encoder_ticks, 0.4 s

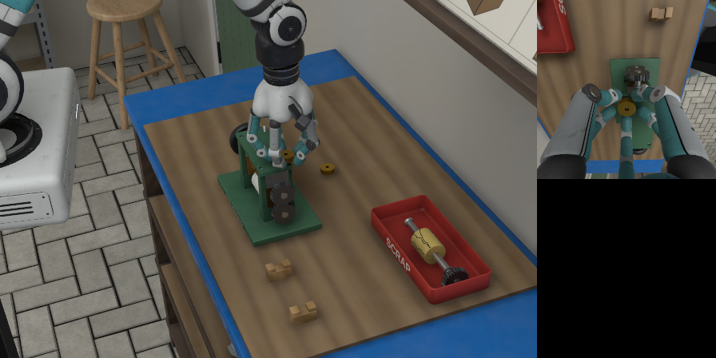R joints -21 32 116 0 32 -116, 497 167 151, 0 0 -100, -73 68 0, 34, tips 0 -25 147, 24 -8 147, 15 21 146, -15 20 146, -24 -8 146. Torso joints 780. Base. Camera 362 -1067 986, 7 81 -58, 99 -12 -6
1811,2410,3371,2048,2410,726,34,0,-25,147,24,-8,147,15,21,146,-15,20,146,-24,-8,146,780,0,0,2048

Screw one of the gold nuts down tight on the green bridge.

1812,2411,3370,2049,2411,218,26,0,-20,147,18,-6,147,13,18,146,-13,17,146,-20,-7,146,780,0,0,2048
